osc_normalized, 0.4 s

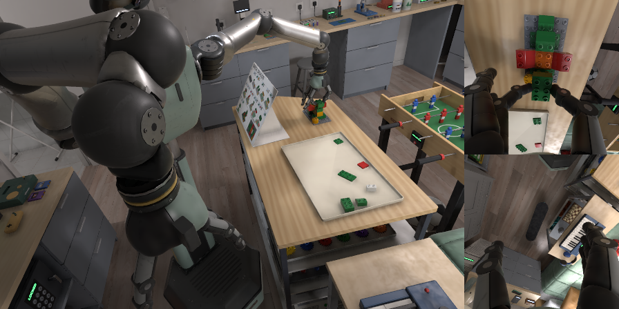R 632 -263 1284, 0 0 -100, 0 100 0, 126, tips 0 -75 145, 23 74 147, 0 74 147, -23 74 147. L 154 798 908, 0 -1 -100, 56 83 -1, 25, tips 0 22 144, 23 -79 144, 0 -21 145, -23 -85 143. Base. Camera 870 -324 1631, -65 47 -60, 68 71 -17

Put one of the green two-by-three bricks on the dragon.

[0.000, 0.000, 0.000, 0.000, 0.000, 0.000, -1.00, 0.000, 0.000, 0.000, 0.000, 0.000, 0.000, 0.000, 0.000, 0.000, 0.000, 0.000, 0.000, 0.000, 0.003, -0.086, 0.011, 0.007, -0.001, 0.84, 0.000, 0.000, 0.000, 0.000, 0.000, 0.000, 0.000, 0.000, 0.000, 0.000, 0.000, 0.000, 0.000, 0.000, 0.000]
